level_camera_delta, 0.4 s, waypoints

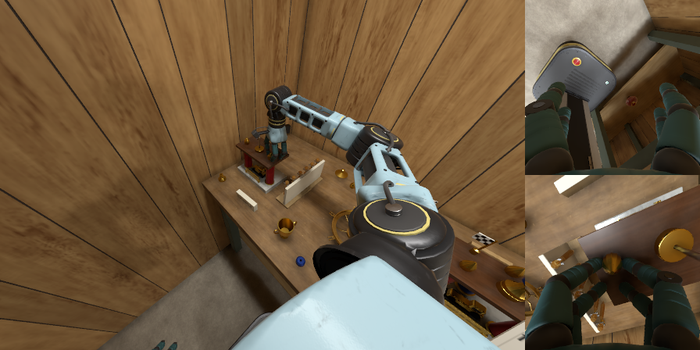R 49 439 553, 0 100 0, -36 0 93, 22, tips 19 -19 131, 19 19 131, -19 16 131, -19 -16 131. L -254 664 -57, 21 92 33, 4 -34 94, 112, tips 19 66 131, 19 -66 131, -19 -66 131, -19 66 131. Base. Head -42 45. Camera 1373, 0 71 71, 100 0 0

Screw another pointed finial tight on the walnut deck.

R501500497500520500482t500513495i500482493m500483493r500518492 B500500500
